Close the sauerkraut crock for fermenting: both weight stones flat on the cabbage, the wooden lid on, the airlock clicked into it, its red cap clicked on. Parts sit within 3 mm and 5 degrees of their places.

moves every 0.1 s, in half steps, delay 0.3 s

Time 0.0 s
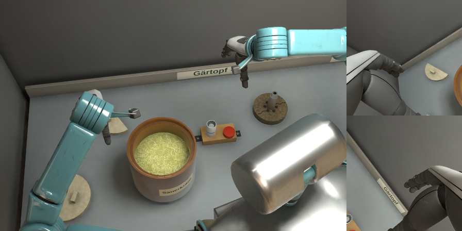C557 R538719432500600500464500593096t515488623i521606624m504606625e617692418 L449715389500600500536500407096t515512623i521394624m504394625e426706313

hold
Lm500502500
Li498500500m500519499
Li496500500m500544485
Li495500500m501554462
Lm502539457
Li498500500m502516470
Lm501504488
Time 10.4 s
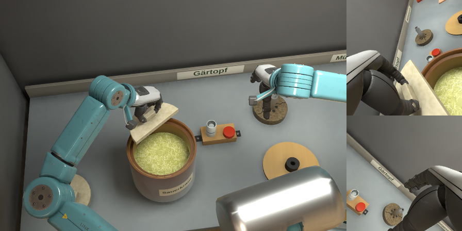C557 R553719407500600500488500599096t515488623i521606624m504606625e626692375 L479745410500600501421501438018t515476624i515431625m506455563e423721340

L505524491
L501510496500502500500
L500502500
L500498500
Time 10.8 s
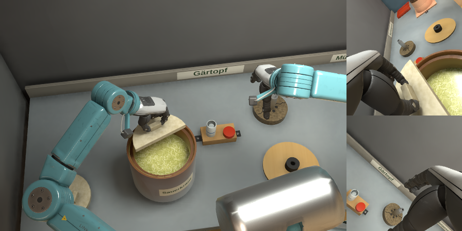C557 R553719408500600500488500599096t515488623i521606624m504606625e626692375 L481750405501600501412501453018t515476624i515431625m506455563e422723338

hold
hold
L499516497
L499540497500502500500
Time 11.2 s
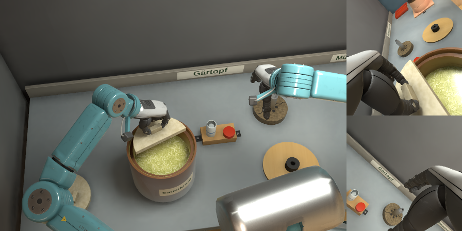C557 R553719407500600500488500599096t515488623i521606624m504606625e626692375 L481751405501600501412501453018t515476624i515431625m506455563e422723338

L499558497
L498560499
L498558499
L500552500t501474492i504525491
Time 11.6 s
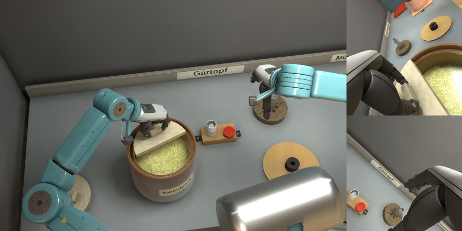C557 R553719407500600500488500599096t515488623i521606624m504606625e626692375 L481759404501600500411501454018t515476624i515431625m506455563e421726337

L503538499
L501522498
L500508500
hold
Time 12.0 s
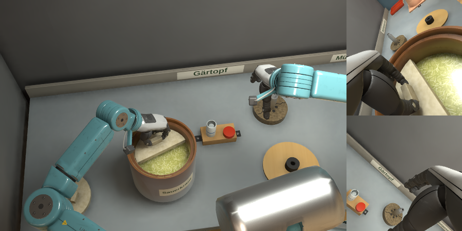C557 R553719407500600500488500599096t515488623i521606624m504606625e626692375 L481770404501600500411501454018t514476624i515431625m506455563e420731336

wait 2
L500504500t501487497i502513497
Lt501500500i500501500
Lt500501500i500499500
L501502498t500501500i500499500
L501498498t500501500i500498500
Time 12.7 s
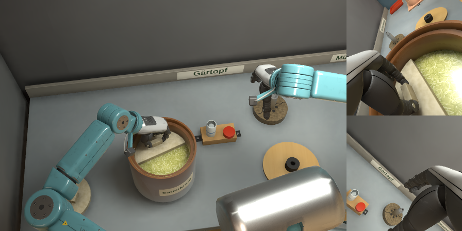C557 R553719407500600500488500599096t515488623i521606624m504606625e626692375 L481771405501600501411501454020t514478624i515430625m506455563e420731336

L500492500t500502500i500498500
L500474500t501507500i500493500m500501504
L498454499t501505500i500495500m500502507e501476504
L496426499m500501507e501464504
L487410496497496501500t500501500i500499500m500500506
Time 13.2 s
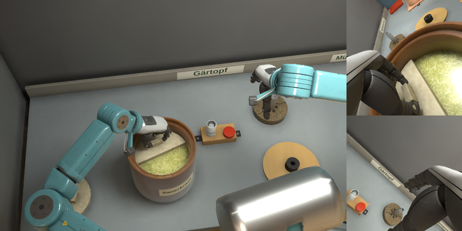C557 R553719407500600500488500599096t515488623i521606624m504606625e626692375 L481769404501600500411501454025t514481624i515426626m506456564e420731336

L461416483498488499500t500501500i500499500m500499504
L433440472500480500500m500499503
L413472463500476500500
L404498460500472500500m500500501
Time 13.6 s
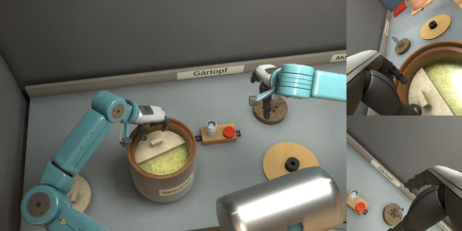C557 R553719407500600500488500599096t515488623i521606624m504606625e626692375 L478753403500600500413500451029t515484624i515423626m506457572e419724335

L402516460500472500500
L404524460499470502500
L409534462497470501500
L413546463498470499500
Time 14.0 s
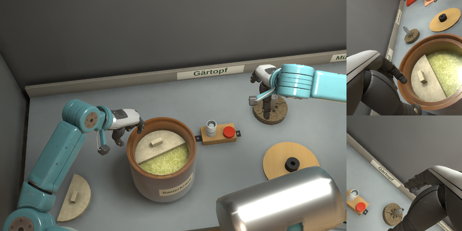C557 R553719407500600500488500599096t515488623i521606624m504606625e626692375 L458751395501600500424501435030t515484624i515422626m506456574e412723318

L419560465500470500500
L424568469500470500500
L431574471500470500500
L435580473499472502500
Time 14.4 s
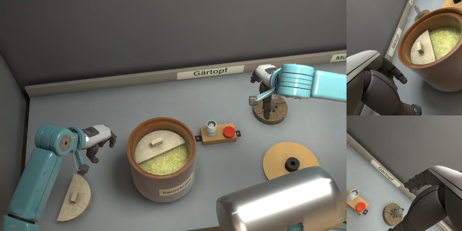C557 R553719407500600500488500599096t515488623i521606624m504606625e626692375 L440760387500600500440500420030t515484624i515422626m506456574e409724301

L439584474499472502500
L440584476500472500500
L442586477500472500500
L444584478499474502500
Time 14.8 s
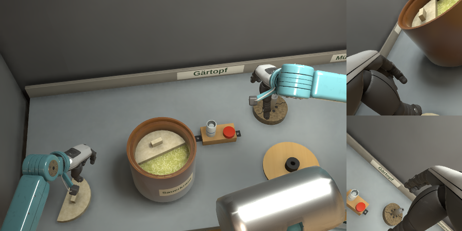C557 R553719407500600500488500599096t515488623i521606624m504606625e626692375 L426776381500600500458500409030t515484624i515422626m506456574e409723290

L457572482499480502500
L475554488500488500500
L489530494
hold
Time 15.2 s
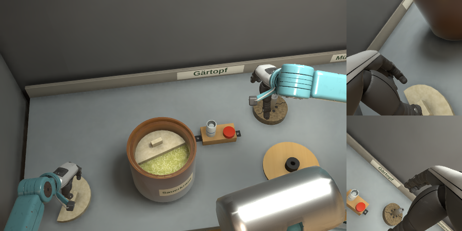C557 R553719407500600500488500599096t515488623i521606624m504606625e626692375 L415793377500600499476499403030t515484624i515422626m506456574e409723286

hold
L502500501
hold
L500510500t500499500i500501500
L500526500
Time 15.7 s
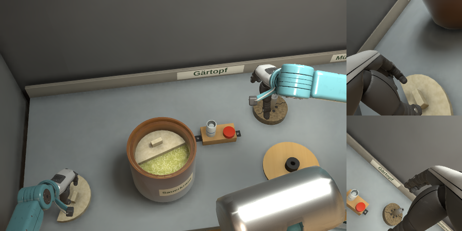C557 R553719407500600500488500599096t515488623i521606624m504606625e626692375 L413797376500600499478499403030t515484624i515422626m506456574e409723287

L500538500t500495500i500505500
L500542500502498501500i500505500
L500532500t500495500i500505500
L500516500t500496500i500505500
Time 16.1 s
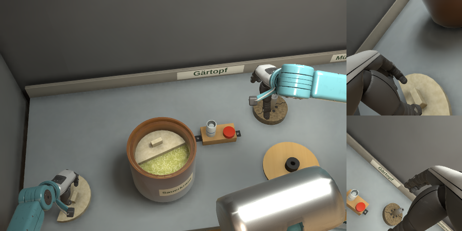C557 R553719407500600500488500599096t515488623i521606624m504606625e626692375 L414801376500600499477500403029t515484624i515423626m506456574e409724288

L500506500t500496500i500505500
Lt500501500i500506500
L500502500t500495499i500506499
Lt502484497i502515496m500500497
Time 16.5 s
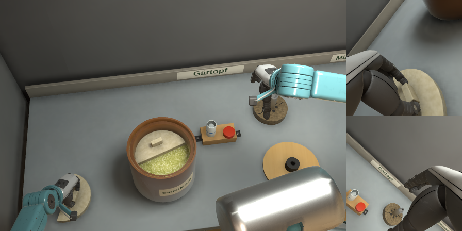C557 R553719407500600500488500599096t515488623i521606624m504606625e626692375 L413806376500600500478500402021t515478624i515429626m506456574e409725290

Lt502474493i503522492
Lt502473492i503523492m500500497
Lt503472491i504525491m500500497
R502504501t500502501i500498501m500497500 L500496500m500500497
R511520497500496500500t500508501i500492501m500492500 L500474500m500500497
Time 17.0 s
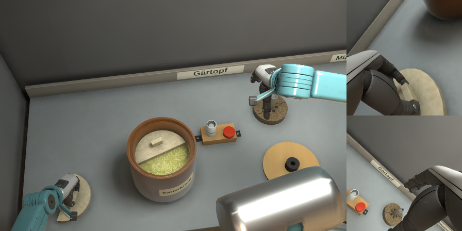C557 R553719407500600500488500599096t515488623i521606624m504606625e626692375 L414806376500600500478500402018t515477624i515432625m506456571e409725290

R523542495500492500500t500511501i500489501m500488500 L504444501500504500500t502473492m500500497
R536566493500490500500t500512500i500488500m500488500 L511412504500510500500
R545584491500486500500t500512500i500489500m500488500 L522390505500516500500m500500497
R549592493500484500500t500512500i500489500m500488500 L528384505500522500500
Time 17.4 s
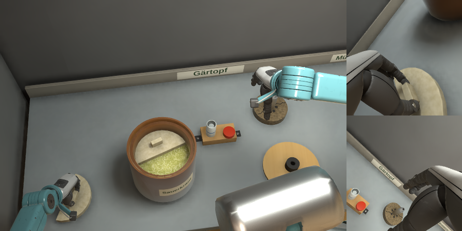C557 R555723407500600500485500599087t515496624i521597626m504598625e629695375 L414802376500600500477500403017t515477624i517432625m506456567e409724288

R549594491500484500500i500495500m500497500e568554478 L530384505500526500500
R549594491500486500500t500502500i500499500m500499500 L532388506500526500500t504473492m500499498
R549592491500484500500t500503500i500498500m500498500 L535388507500526500500
R549592491498484499500t501513499i500491499m500494499 L546394508500528500500
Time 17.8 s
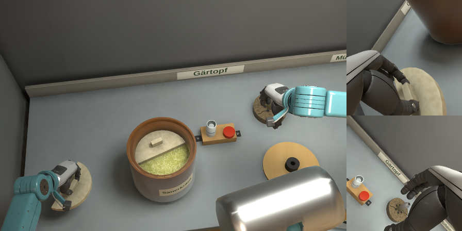C557 R564742405500600500475500597060t515510624i521584626m504585625e643707373 L419779377500600500463500407017t514477624i517432625m506456564e409721285

R549592493498484499500t500501500i500498500m500498500 L558402510500530500500
R549594493500486500500m500499500 L574416511500530500500
R549594491500486500500 L588432514501530498500
R547592490500484500500 L600454516501530498500
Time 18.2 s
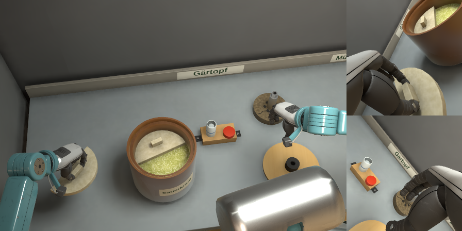C557 R574761403500600500464500593048t516517624i521579625m504582625e655718365 L428757379499600500445500416018t515477624i517432625m506455563e409721290

R547592490500484500500 L608472518500528500500
R547592492499486502500e534524452 L610484519500526500500e509506575
R545590491499488502500 L611490519498526499500t505473491e511502575
R533576494500490500500 L612492517498526499500
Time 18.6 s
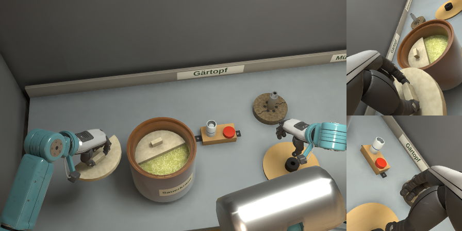C557 R584781402501600500454500589055t515512624i521582626m504582625e665728355 L448747382499600500429500430018t515477624i517432625m506455563e409723303

R520558496500494500500 L612494517501526498500
R509532499 L612500517501526498500
L606506517501524498500
L576518512500518500500
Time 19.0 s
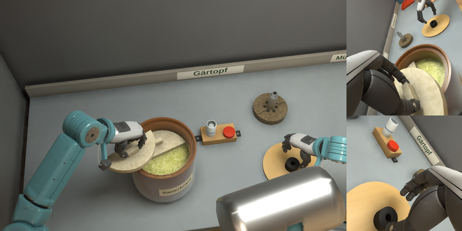C557 R591797400500600500447500585056t515512624i521582626m504582625e669731349 L472746386499600500417499444018t517477624i517432625m506455563e413724321

L544530506500512500500
L518524502
L506512500
L502500501
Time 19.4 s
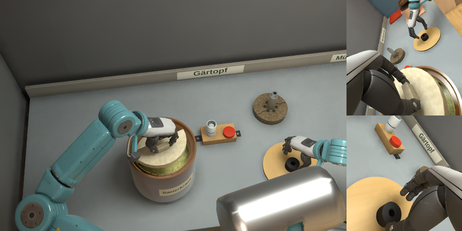C557 R592798400500600500447500585056t515512624i521582626m504582625e669732348 L488750388499600500410499456018t517476624i517432626m506455563e419727333

hold
hold
hold
L497518501503500499500
